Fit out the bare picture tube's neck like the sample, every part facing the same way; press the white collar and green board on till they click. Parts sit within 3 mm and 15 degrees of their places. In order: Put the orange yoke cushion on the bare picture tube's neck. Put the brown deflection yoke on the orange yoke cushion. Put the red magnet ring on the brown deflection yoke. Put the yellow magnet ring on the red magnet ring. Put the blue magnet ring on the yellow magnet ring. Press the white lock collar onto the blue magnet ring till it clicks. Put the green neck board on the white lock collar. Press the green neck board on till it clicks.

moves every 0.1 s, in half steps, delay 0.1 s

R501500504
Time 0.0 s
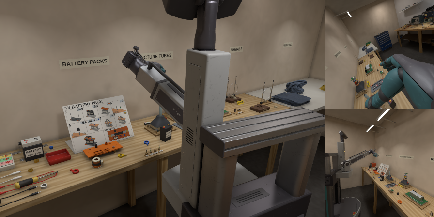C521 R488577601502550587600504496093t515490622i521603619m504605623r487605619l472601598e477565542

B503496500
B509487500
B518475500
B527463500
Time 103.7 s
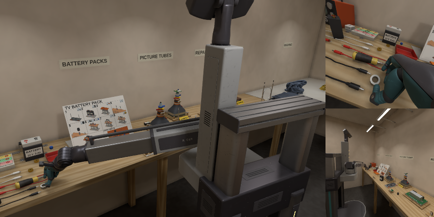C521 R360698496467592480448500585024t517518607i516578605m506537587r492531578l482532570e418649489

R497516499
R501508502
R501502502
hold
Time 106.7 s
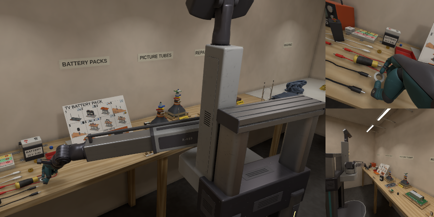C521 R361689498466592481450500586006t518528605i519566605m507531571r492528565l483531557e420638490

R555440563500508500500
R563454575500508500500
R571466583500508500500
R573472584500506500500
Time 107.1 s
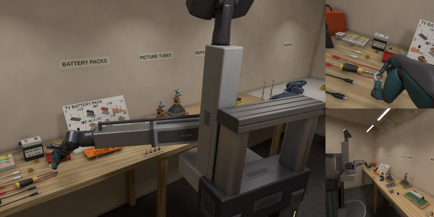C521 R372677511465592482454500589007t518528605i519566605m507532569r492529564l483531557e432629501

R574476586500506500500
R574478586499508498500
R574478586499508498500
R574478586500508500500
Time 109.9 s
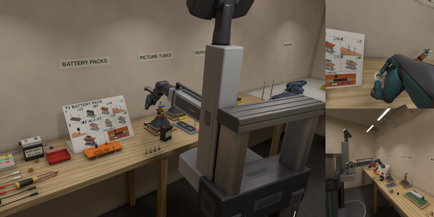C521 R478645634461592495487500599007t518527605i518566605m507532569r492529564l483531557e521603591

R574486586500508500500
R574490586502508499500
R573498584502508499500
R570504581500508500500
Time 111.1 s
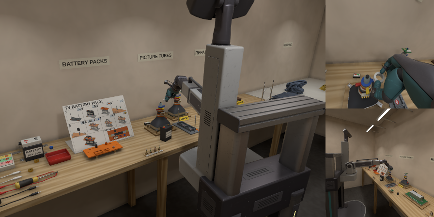C521 R507645668461592499497500600007t518527605i518566605m507532569r492529564l483531557e540603618

hold
R501500502
hold
hold
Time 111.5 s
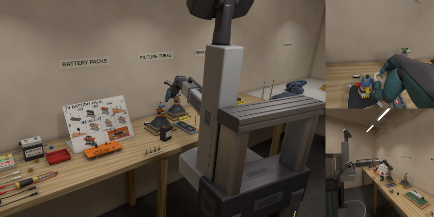C521 R507645668461592499498500600007t517527605i518566605m507532569r492529564l483531557e540603618

R492500501
R482500498501500497500
R471502496
R464504496504500499500
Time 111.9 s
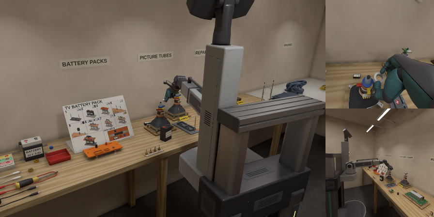C521 R505645668462592500498500600007t517527605i518566605m507532569r492529564l483531557e537603617

R468508499
R476510498
R489514500
R496516501
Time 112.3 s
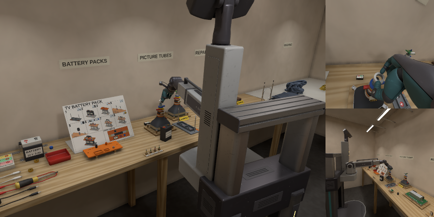C521 R499647667462593501498498600007t517527605i518566605m507532569r492529564l483531557e532605616

R501518502
R501518502
R501520502
R500522500
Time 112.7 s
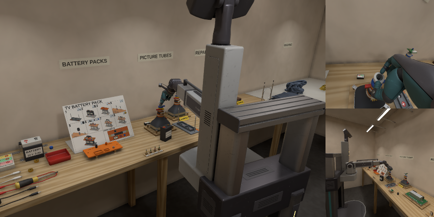C521 R498651667462593501498498600007t517527605i518566605m507532569r492529564l483531557e532609616

R502518499
R502512499
hold
hold
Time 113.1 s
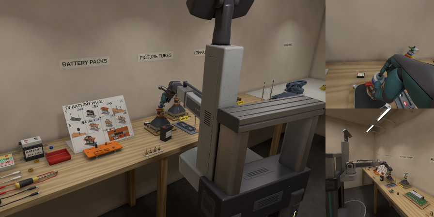C521 R498654667462593501498498600007t517527605i518566605m507532569r492529564l483531557e532611616

hold
R502506499
R502510499
R502516499
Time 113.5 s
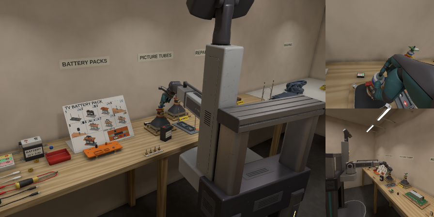C521 R498654667462592501498498600007t518527605i518566605m507532569r492529564l483531557e532611616

R501522502499500498500
R501528502
R502532499t500509496i502490496
R502536499
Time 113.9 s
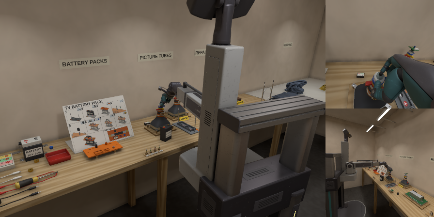C521 R498655667462593502498497600007t519527604i519567602m507532569r492529564l483531557e532612616

R500536500
R500534500
hold
hold
R500526500
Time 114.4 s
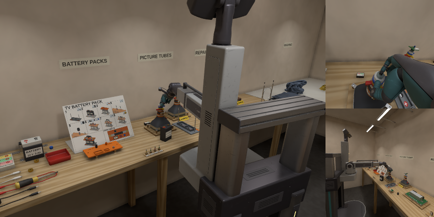C521 R498656667462593503498496600008t519527604i519567600m507532569r492529564l483531557e532613616

R502520499
R502512499
R502502499
R502496499
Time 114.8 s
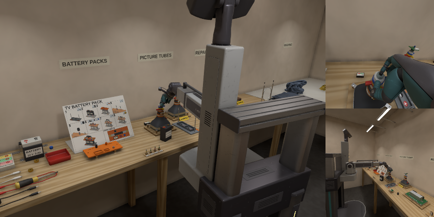C521 R498655667463593502498497600007t519527605i519566602m507532569r492529564l483531557e532612616

R501490497
R502490499
R500492500t500510495i501489495
hold
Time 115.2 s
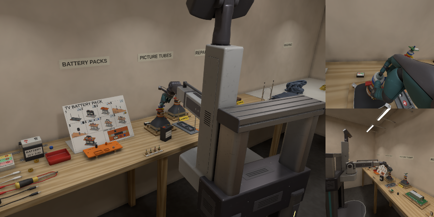C521 R498654667463593501498498600007t518528605i518566605m507532569r492529564l483531557e532611616

Ri502488494
R503494501
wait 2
Rt500505498i501494497r500500499
Rt500500499i500501500r500500501
Rt500499500r499500500
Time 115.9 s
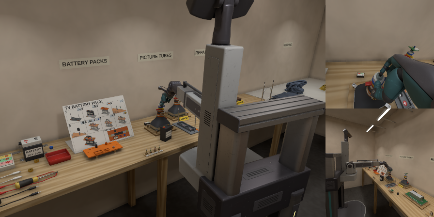C521 R498654667463593501498498600007t518527605i518566605m507532569r492529565l483531557e532610616

Rr500500499
Rt500498500i500503500m500500504r500500502l500500502
Rt499495500i499506500m500502509r500501505l500500504
Rt499493501i499509500m500503510r500501505l500500509
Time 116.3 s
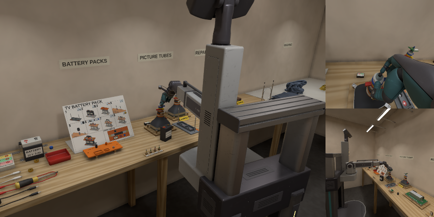C521 R499653667463593501498498600011t518525605i517570605m507533574r492529567l483531559e532610616

Rt499493501i499508500m500503509l500500505
Rt499496501m499502507r500501503l500501507
Rm499501506r499501503l500501506
Rr499501503
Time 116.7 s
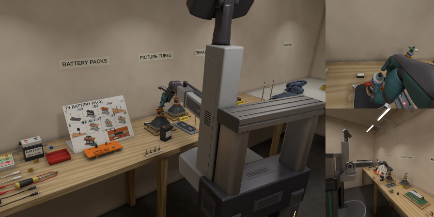C521 R499653667463593501498498600023t516518606i516577605m506536584r492530573l482531567e532610616

Rr499501503l500501504
Rm500501501r500501503
Rr500500502
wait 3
R500502500
hold
hold
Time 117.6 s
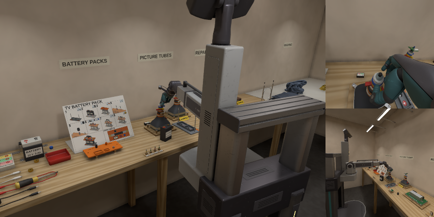C521 R498654667463593501498498600024t516518606i516578605m506536586r491531578l481532570e532610616

hold
R503490501
R507480502
R520466501
R537456502
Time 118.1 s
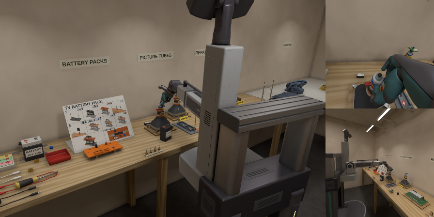C521 R499651667463593501498498600024t516518606i516578605m506536586r491531578l481532570e533607616

R560454502500504500500
R579460501500508500500
R594480500500514500500
R600498500499520498500
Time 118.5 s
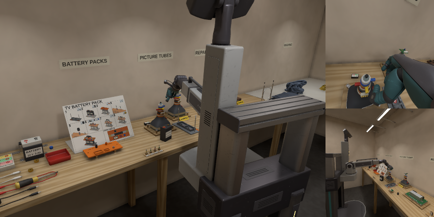C521 R513642667463593503502498600024t516518606i516578605m506536586r491531578l481532570e545601614

R604516498497526499500
R603528497497530499500
R603534497499530498500
R602534499499530496500
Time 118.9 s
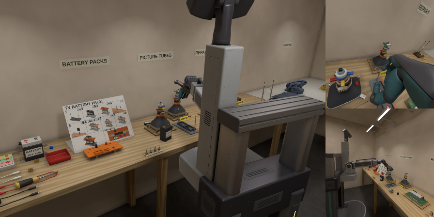C521 R534646666464593509521499598024t516518606i516578605m506536586r491531578l481532570e558604610

R602534499499532496500
R602536499497532499500
R601538497497532499500
R599542498499532498500
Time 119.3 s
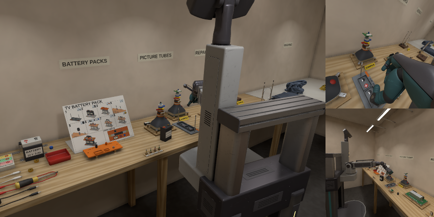C521 R555652666467593515541500591024t516518606i516578605m506537586r491531578l481532570e569610607

R596550499499532496500
R592556501499532496500
R585564499497532499500
R580570498497532499500
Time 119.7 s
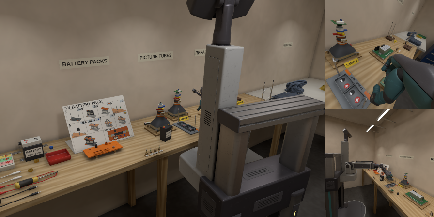C521 R575663666472594522560500580024t516518606i516578605m506537586r491531578l481532570e577618606

R572574499497532499500
R560574502499530496500
R547566500499524498500
R534554500499518498500
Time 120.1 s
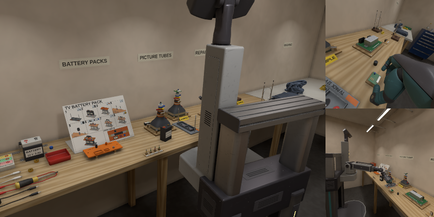C521 R590677665478594526576500565024t516518606i516578605m506537586r491531578l481532570e582630607

R523538500497512499500
R513524502497508499500
R505510502
hold
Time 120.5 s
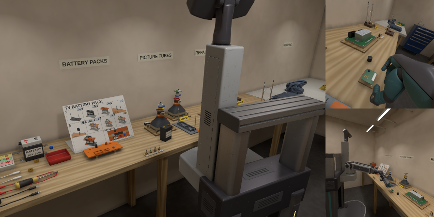C521 R594684665480594527581501559024t516518606i516578605m506537586r491531578l481532570e583634608

hold
hold
Rt501498503i499503505
Rt501491510i498512512
Rt501482514i499520513
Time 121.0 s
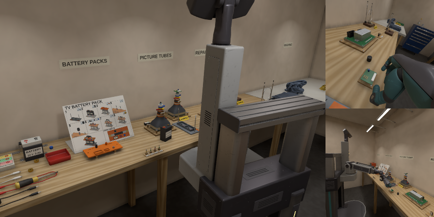C521 R594684665480594527581500559030t517515611i515583612m506537586r491531578l481532570e583634608

Rt499477511i500520507
Rt499482505i501513501
Rt499490501
hold
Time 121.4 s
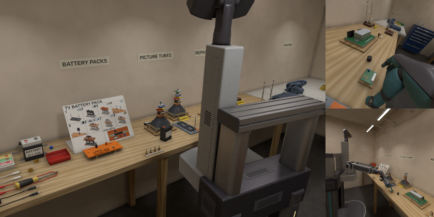C521 R594684665480594527581500559063t516492622i515603619m506537586r491531578l481532570e583634608

Rt499498500
R501502502t499503500i500498500
R502506510t499507500i500495501
R501514519t500510500i500493502
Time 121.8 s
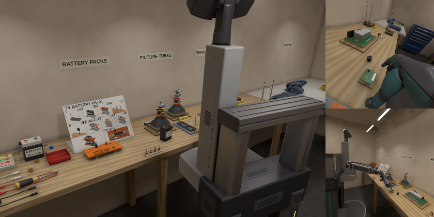C521 R594685666480594527581500559060t515494622i516601619m506537587r491531578l481532570e583634609

R501526532t500510500i500492503
R501536538t500510500
R500540536t500505500i500495501
R499538528t500503500
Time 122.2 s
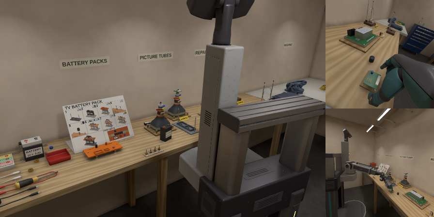C521 R594691673480594527581501559044t515505622i516593622m506537587r491531578l481532570e584640616

R499532515t500502500i500497500
R500520506
R500510500t500502500i500496501
hold
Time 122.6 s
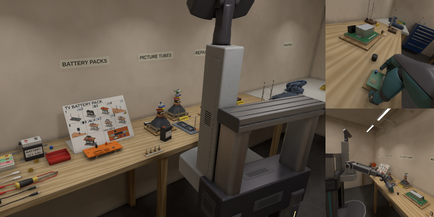C521 R594696674480594527581500559041t515507622i516589622m506537587r491531578l481532570e584644618

hold
Ri499499500
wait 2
Rt500499500i500495500
Rt499502500i500491500
Rt500503500i500491500
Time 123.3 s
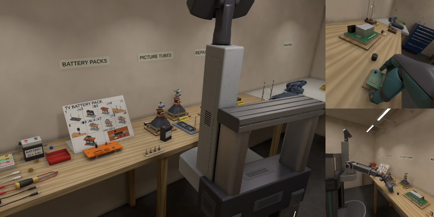C521 R594696674480594527581500559037t515508622i515584623m506537587r491531578l481532570e584644617

Rt500503500i500492500
Rt500503500i500493500
Rt500503500
Rt500504500i500501500
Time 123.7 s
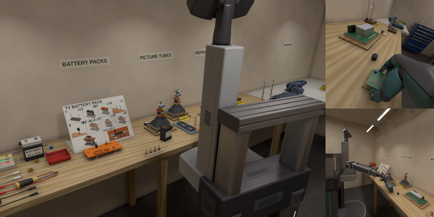C521 R595696674480594527581500559029t515512622i515575623m506537587r491531578l481532570e584644617

Rt500501500
Rt500504500i500496500m500499499r500500498l501500499
Rt500505500i500493500m500498496r500499496l502499496
Ri500492500r500499496
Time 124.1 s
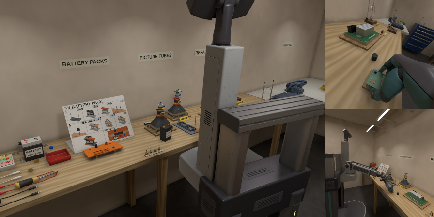C521 R594696674480594527581500559027t515514622i515575623m506536585r491531577l482532569e584644617

Rt501506499m500498496r500499496l501499496
Rt501507499i501493499m501498496r500499496l501500497
Rt500507499m501499496r500499496l501500497
Rm500499496r500499496l501500497
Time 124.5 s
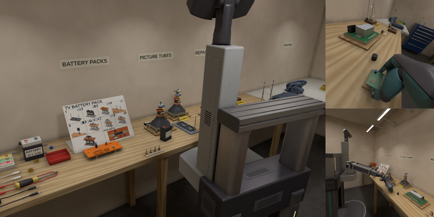C521 R595696674480594527581500559025t515514622i515575623m507533580r492530572l483531564e584644617

hold
R501494502m500500497r500500496
R501488502
R500480500
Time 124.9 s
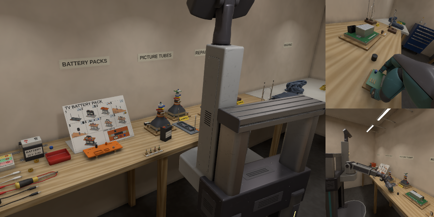C521 R595695674480594527581500559025t515514622i515575623m507533576r492529569l483531561e584643617

R498470501
R494454500
R489442500
R473430497
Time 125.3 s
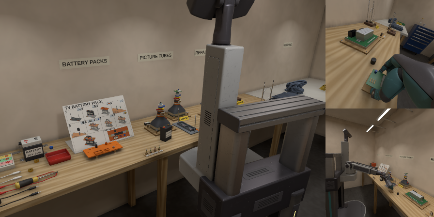C521 R594686674480594527581500559025t515514622i515575623m507533576r492529569l483531561e583636617

R453424494
R431426491
R415432488
R405440485
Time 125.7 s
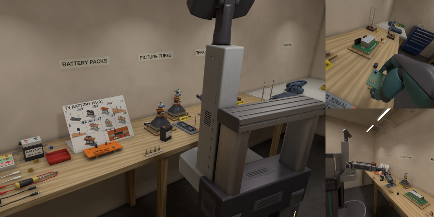C521 R581671672480594527581500559025t515514622i515575623m507533576r492529569l483531561e572623615

R399448486
R396452484
R395454485
R396454484
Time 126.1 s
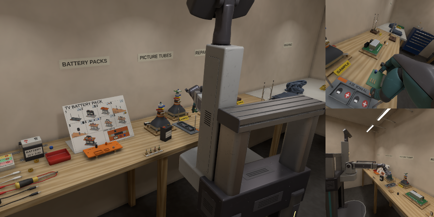C521 R560660668481594527581500558025t515514622i515575623m507533576r492529569l483531561e555615611

R396454484
R395454485
R395456485
R395462485
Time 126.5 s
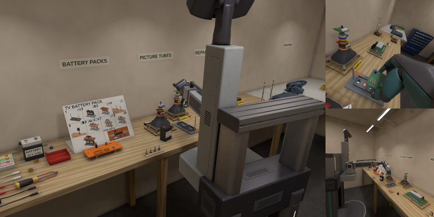C521 R538650665481594527581500558025t515514622i515575623m507533576r492529569l483531561e537607609

R395464485
R395470485
R401476485t501507499r500500498
R415484488
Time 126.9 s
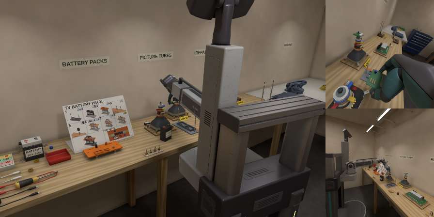C521 R516644661481594528581499558025t515514622i515575623m507533576r492529569l483531561e519601607

R431492491
R453496494
R473498497
R489500500
